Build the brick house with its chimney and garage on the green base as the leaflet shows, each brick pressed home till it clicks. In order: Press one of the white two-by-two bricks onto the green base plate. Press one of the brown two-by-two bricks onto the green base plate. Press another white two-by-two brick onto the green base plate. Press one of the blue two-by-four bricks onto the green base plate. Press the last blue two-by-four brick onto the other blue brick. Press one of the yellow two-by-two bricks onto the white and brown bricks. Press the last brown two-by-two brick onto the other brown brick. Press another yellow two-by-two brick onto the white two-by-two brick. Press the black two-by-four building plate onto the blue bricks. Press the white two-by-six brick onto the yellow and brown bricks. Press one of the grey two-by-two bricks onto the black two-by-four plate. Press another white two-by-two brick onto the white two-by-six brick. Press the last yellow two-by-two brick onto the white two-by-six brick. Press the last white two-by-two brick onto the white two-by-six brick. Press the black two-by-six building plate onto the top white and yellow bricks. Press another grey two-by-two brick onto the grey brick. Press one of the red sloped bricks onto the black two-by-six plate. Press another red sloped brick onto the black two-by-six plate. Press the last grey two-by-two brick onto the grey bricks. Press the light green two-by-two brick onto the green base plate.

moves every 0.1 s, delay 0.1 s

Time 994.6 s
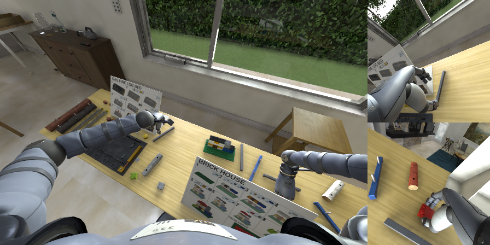C551 R622691281524597490462500407025t515527624i524567625m506567624r490540563l479539557e622578271 L462653360500600500489500401054t515488624i524419626m506419625r490460566l479461560e391594291 E500552

Rl501501498
R500499500r500500497l501501498
R500496500r500500497l500500498
R500491500
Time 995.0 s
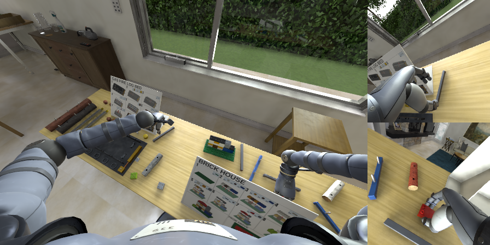C551 R622690281524597490462500407025t514527624i524567625m506567624r490540560l479540555e622578271 L462653360500600500489500401054t515488624i524419626m506419625r490460566l479461560e391594292 E500552

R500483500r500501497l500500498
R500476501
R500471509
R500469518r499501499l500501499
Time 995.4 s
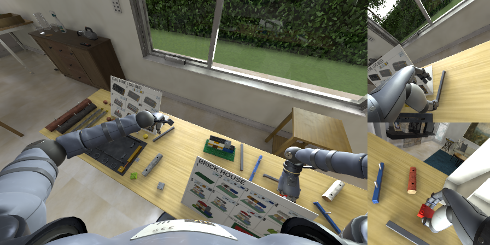C551 R622680283524597491462500407025t514527624i524567625m506567624r490541557l479540552e626572267 L462653360500600500489500401054t515488624i524419626m506419625r490460566l479461560e391594292 E500552

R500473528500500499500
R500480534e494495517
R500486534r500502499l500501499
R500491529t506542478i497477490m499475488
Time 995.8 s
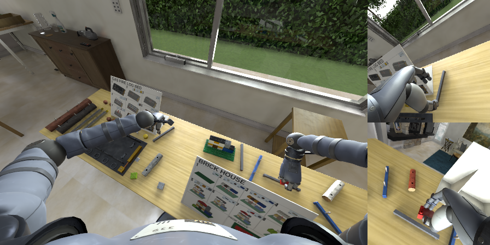C551 R623670296524597491462501407000t515549617i522554622m505553619r490542556l478542551e624569272 L462653360500600500489500401054t515488624i524419626m506419625r490460566l479461560e391594292 E500552

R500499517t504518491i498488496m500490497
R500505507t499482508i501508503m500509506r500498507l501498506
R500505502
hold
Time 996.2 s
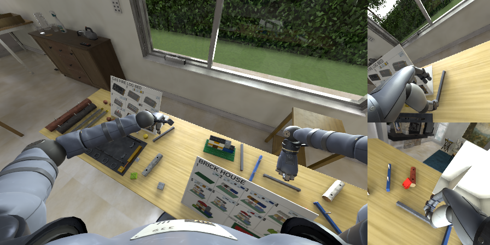C551 R622671301524597490462500407004t515539622i523559624m506558624r490541561l479540555e622571276 L462653360500600500489500401054t515488624i524419626m506419625r490460566l479461560e391594292 E500552

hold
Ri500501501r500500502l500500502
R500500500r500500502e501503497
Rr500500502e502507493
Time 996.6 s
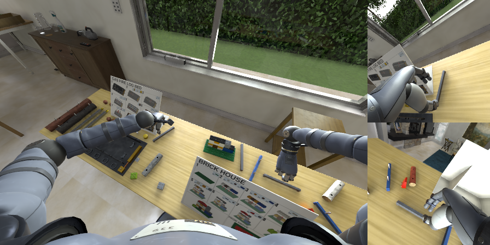C551 R622671301525596491462501407015t515532624i524562626m506561625r490541564l478540558e622571276 L462653360500600500489500401054t515488624i524419626m506419625r490460566l479461560e391594292 E500552

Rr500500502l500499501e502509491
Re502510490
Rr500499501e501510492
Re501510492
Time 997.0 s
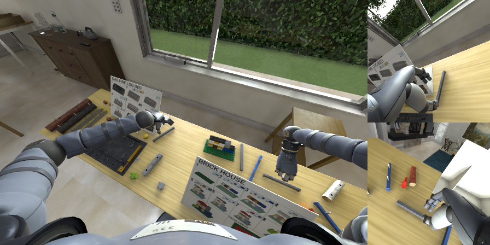C551 R622671301524597491462500407015t515532624i524562626m506561625r490541566l478539559e623574273 L462653360500600500489500401054t515488624i524419626m506419625r490460566l479461560e391594292 E500552

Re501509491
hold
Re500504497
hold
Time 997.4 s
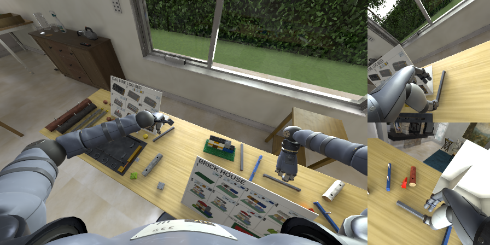C551 R623671301524597491462501407015t515532624i524562626m506561625r490540566l478539559e623578269 L462653360500600500489500401054t515488624i524419626m506419625r490460566l479461560e391594292 E500552

hold
hold
R498500501500502500500t500494500i500506500m500506500
R495499501500504500500t500486500i500514500m500515500
R492499502500506500500t500482500i500518500m500519500
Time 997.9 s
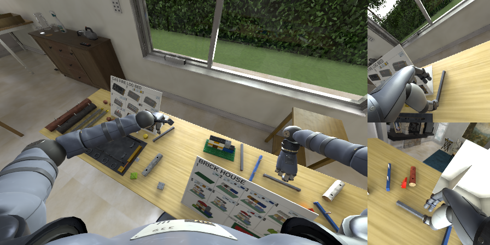C551 R622671301524596490460500408021t515529624i524565626m506564625r490540566l478539559e623579269 L462653360500600500489500401054t515488624i524419626m506419625r490460566l479461560e391594292 E500552

R490500504500509500500
R487500505500512500500
R484499506500514500500
R482499507500516500500
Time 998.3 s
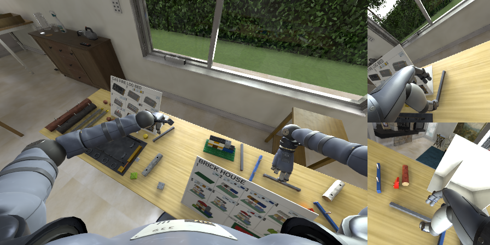C551 R618671303523596487449501414052t515513624i524580626m506581625r490540566l478539559e622580270 L462653360500600500489500401054t515488624i524419626m506419625r490460566l479461560e391594292 E500552

R481499507500517500500
R481499506500518501500
R480499507500518501500
R480499507500517500500
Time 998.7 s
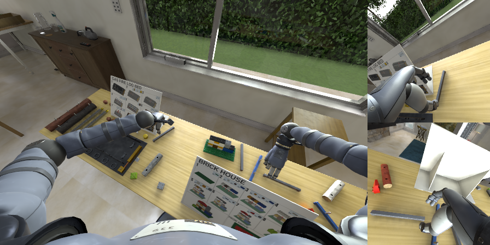C551 R609670306519596481429500430054t515512624i524581626m506581625r490540566l478539559e621581271 L462653360500600500489500401054t515488624i524419626m506419625r490460566l479461560e391594292 E500552

R481499507500517500500
R481499507500518500500
R480499507500518500500
R480499506501517500500
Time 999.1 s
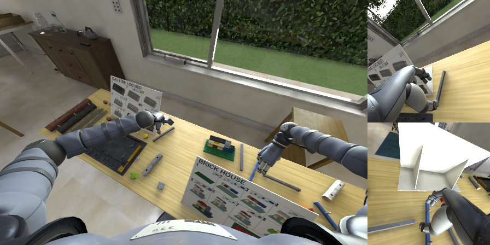C551 R600670309513596477413500451054t515512624i524581626m506581625r490540566l478539559e621582271 L462653360500600500489500401054t515488624i524419626m506419625r490460566l479461560e391594292 E500552

R481499506501517501500
R482499507500518501500
R481499507500518500500
R480499507500518500500e503496496
